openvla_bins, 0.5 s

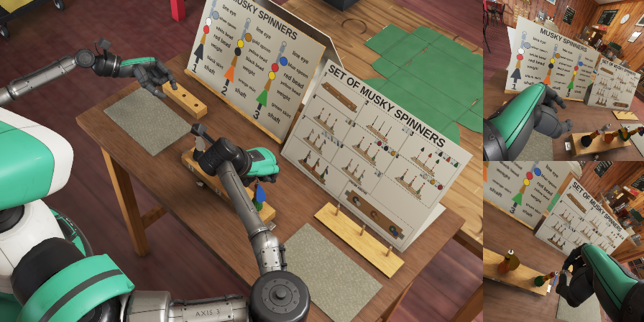R 37 43 1239, 4 59 81, 80 -51 32, 1, tips 18 35 106, 19 57 108, 7 45 63, -10 42 56, -22 42 51. L -195 -187 1398, 67 73 8, -62 62 -47, 14, tips 15 -27 124, 15 -68 126, 6 -43 74, -10 -40 66, -21 -39 60. Base. Camera 1181, 1 -60 -80

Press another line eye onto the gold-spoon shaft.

84 86 163 129 117 110 1 128 128 128 128 128 128 128 128 128 128 128 128 128 128 128 128 128 128 128 128 128 37 128 128 128 128 128 128 128 128 128 128 128 128 128 128 128 128 128 128
